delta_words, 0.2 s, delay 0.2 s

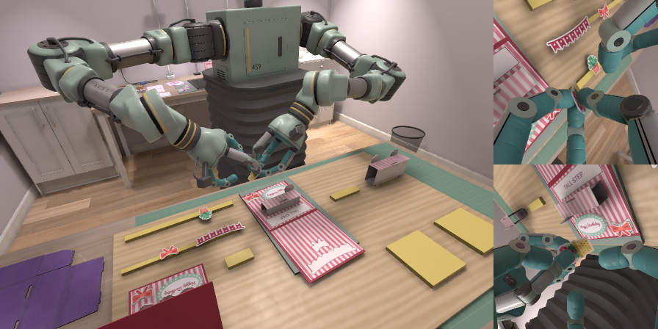R -25 311 484, 65 70 30, -68 36 64, 48, tips 0 -32 132, 28 16 133, -28 16 133. L 11 328 499, -63 71 -31, -64 -70 -30, 2, tips 0 10 145, 6 -4 145, -8 -4 145. Base. Camera 459, -3 53 85, 100 6 0

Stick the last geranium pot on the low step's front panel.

R right 5 down 4 near 19 tipnear 1 tipleft 5 open 15t500493509i509506512m490506512 L right 5 away 7 tipnear 2 cw 5 tipright 4 close 2t500499500i498502499m503502499 B500500500
